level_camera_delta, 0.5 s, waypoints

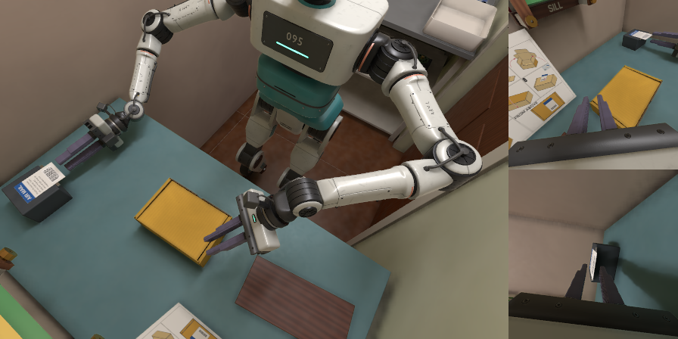R -537 712 396, -67 10 -74, 7 99 8, 30. L -65 626 137, -72 66 -21, -27 1 96, 20. Base. Camera 794, 5 88 48, 100 -6 0

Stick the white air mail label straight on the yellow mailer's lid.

R483504482500500500500 L500500500 B500500500
